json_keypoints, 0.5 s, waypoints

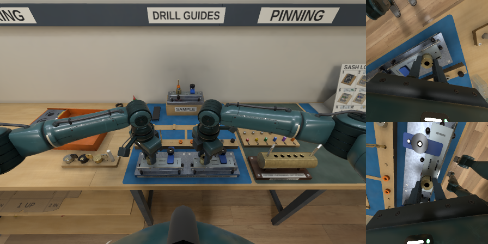R 446 -76 79, 0 0 -100, -89 -46 0, 28. L 445 123 78, 1 -1 -100, 67 75 0, 28. Base. Head 0 41. Camera 113 1 547, 75 0 -66, 0 -100 0
{"right": {"points": [446.1, -76.1, 198.7, 467.7, -65.4, 78.7, 425.0, -87.5, 78.6]}, "left": {"points": [444.5, 123.2, 198.3, 461.3, 140.4, 78.3, 429.4, 104.7, 78.3]}, "base": [0.0, 0.0, 0.000], "head": [0.001, 0.722]}

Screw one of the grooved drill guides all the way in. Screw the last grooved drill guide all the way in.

{"right": {"points": [446.4, -76.6, 196.7, 460.6, -89.2, 76.6, 432.2, -63.6, 76.7]}, "left": {"points": [445.0, 122.7, 199.2, 464.2, 115.9, 79.4, 428.1, 128.0, 79.0]}, "base": [0.0, -0.1, 0.000], "head": [-0.001, 0.719]}
